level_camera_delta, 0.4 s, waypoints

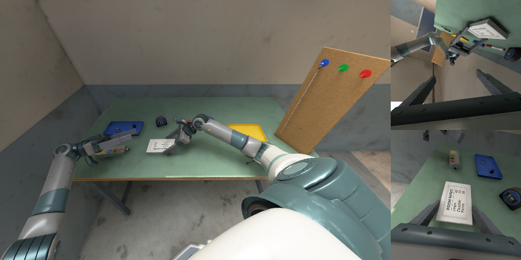R -165 617 520, -74 67 0, 0 0 100, 99. L -290 453 445, 93 -8 37, -27 53 80, 128. Camera 1492, 0 69 72, 100 0 0

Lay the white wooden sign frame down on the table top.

R500505500500500500478 L500500500
